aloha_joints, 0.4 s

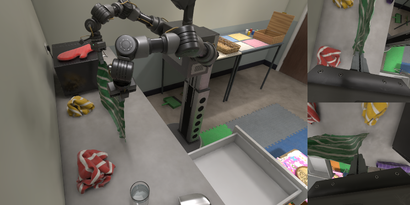R joints 122 -1 -117 56 -74 48 134, 621 -42 1237, 0 21 -98, 26 -94 -20, 2. L joints 127 30 -141 57 -69 66 -151, 620 361 1236, 0 -42 -91, -100 0 1, 2. Torso joints 808. Camera 766 1016 1739, -33 -70 -63, -90 43 0
[2.217, 0.517, -2.452, 1.002, -1.198, 1.145, -2.643, 0.02, 2.132, -0.019, -2.044, 0.969, -1.295, 0.845, 2.339, 0.02, 0.808]

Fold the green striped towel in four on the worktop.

[2.217, 0.517, -2.453, 1.002, -1.198, 1.146, -2.643, 0.00, 2.132, -0.019, -2.044, 0.969, -1.295, 0.845, 2.340, 0.00, 0.808]
